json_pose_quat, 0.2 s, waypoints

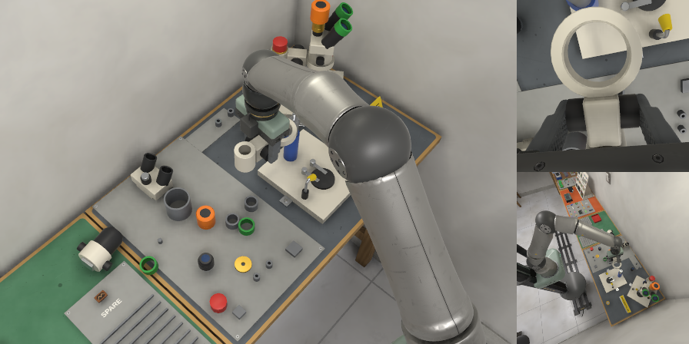R 582 -174 167, 1 1 -100, -99 11 -1, 64. Base. Camera 113 361 1118, 37 -42 -83, -74 -67 1
{"arm": {"position": [0.582, -0.174, 0.167], "rotation": [0.005, -0.669, 0.744, 0.001], "gripper": 0.064}, "base": [0.000, 0.000, 0.000]}

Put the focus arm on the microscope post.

{"arm": {"position": [0.567, -0.186, 0.183], "rotation": [0.005, -0.565, 0.825, 0.000], "gripper": 0.054}}
